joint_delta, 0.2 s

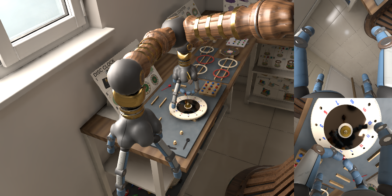R joints 42 52 -98 106 51 -94 76, 569 -80 66, -1 -1 -100, 99 -17 -1, 7, tips 0 -13 163, 115 0 177, 0 13 163, -116 0 177. L joints -18 74 88 124 -77 -101 -14, 446 550 291, 0 0 -100, 0 -100 0, 195, tips 0 110 179, 110 0 179, 0 -110 179, -110 0 179. Torso joints 435. Camera 141 940 867, 45 -67 -59, -87 -48 -11

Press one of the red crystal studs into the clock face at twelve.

R428528518435527538341493t500504496i501500500m501492495r500500500 L501501500501499499499500
